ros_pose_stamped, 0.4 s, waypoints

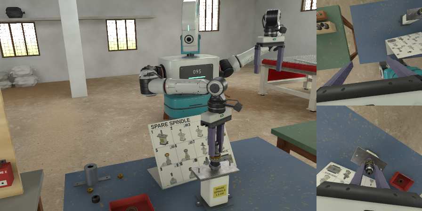R 587 -151 231, 0 0 -100, 35 -94 0, 36. L 342 300 477, 0 0 -100, 0 -100 0, 128. Base. Camera 1348 -641 689, -91 31 -29, 33 94 -4
right_pose: {position: {x: 0.5874, y: -0.1509, z: 0.2305}, orientation: {x: 0.984, y: 0.179, z: 0.002, w: 0.000}}
right_gripper: {position: 0.0359}
left_pose: {position: {x: 0.3419, y: 0.3003, z: 0.4771}, orientation: {x: 1.000, y: 0.000, z: 0.000, w: 0.000}}
left_gripper: {position: 0.1280}
base: {forward: 0.0000, left: 0.0000, turn_left: 0.000}

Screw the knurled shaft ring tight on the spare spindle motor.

right_pose: {position: {x: 0.5867, y: -0.1503, z: 0.2304}, orientation: {x: 0.955, y: -0.296, z: 0.002, w: 0.001}}
right_gripper: {position: 0.0000}
left_pose: {position: {x: 0.3419, y: 0.3003, z: 0.4773}, orientation: {x: 1.000, y: 0.000, z: 0.000, w: 0.000}}
base: {forward: -0.0002, left: 0.0000, turn_left: 0.000}
